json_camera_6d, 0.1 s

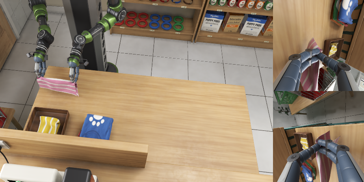R -588 -94 1511, -13 95 28, 10 -27 96, 0, tips 0 -4 141, 12 7 144, -12 7 144. L -381 -63 1499, -12 95 28, -9 27 -96, 0, tips 0 5 142, 12 -5 144, -12 -7 144. Base. Camera 1356, 4 -56 -83
{"right": {"position": [-0.588, -0.094, 1.511], "rotation": [-0.987, -0.149, 0.059, 0.097, -0.267, 0.959], "gripper": 0.000, "thumb": [0.000, -0.004, 0.141], "index": [0.012, 0.007, 0.144], "middle": [-0.012, 0.007, 0.144]}, "left": {"position": [-0.381, -0.063, 1.499], "rotation": [0.988, 0.142, -0.057, -0.094, 0.270, -0.958], "gripper": 0.000, "thumb": [0.000, 0.005, 0.142], "index": [0.012, -0.005, 0.144], "middle": [-0.012, -0.007, 0.144]}, "base": [0.000, 0.000, 0.000]}

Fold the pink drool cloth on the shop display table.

{"right": {"position": [-0.589, -0.089, 1.506], "rotation": [-0.987, -0.148, 0.060, 0.089, -0.195, 0.977], "gripper": 0.000, "thumb": [0.000, 0.008, 0.135], "index": [0.012, -0.003, 0.140], "middle": [-0.012, -0.004, 0.139]}, "left": {"position": [-0.382, -0.060, 1.495], "rotation": [0.988, 0.146, -0.052, -0.080, 0.194, -0.978], "gripper": 0.000, "thumb": [0.000, -0.006, 0.135], "index": [0.012, 0.005, 0.139], "middle": [-0.012, 0.004, 0.140]}, "base": [0.000, 0.000, 0.000]}
